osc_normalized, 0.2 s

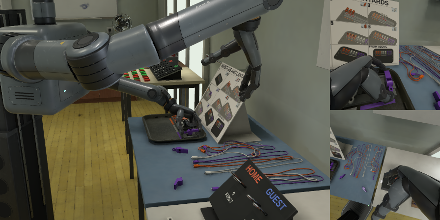R 589 -137 385, -62 24 -75, 78 15 -61, 96, tips 17 -13 122, 29 106 123, 6 107 125, -18 107 121. L 446 399 34, 28 -61 -74, -90 -43 1, 38, tips 16 -9 123, 27 -84 125, 6 -44 71, -13 -40 63. Base. Camera 597 -975 558, -18 94 -30, 98 18 -1

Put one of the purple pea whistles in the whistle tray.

[0.000, 0.000, 0.000, 0.000, 0.000, 0.000, -1.00, 0.000, 0.000, 0.000, 0.000, 0.000, 0.000, 0.000, 0.000, 0.000, 0.000, 0.000, 0.000, -0.003, 0.003, -0.043, 0.025, 0.017, -0.001, 0.27, 0.000, 0.000, 0.000, 0.000, 0.000, 0.000, 0.000, 0.000, 0.000, 0.000, 0.000, 0.000, 0.000, 0.000, 0.000]
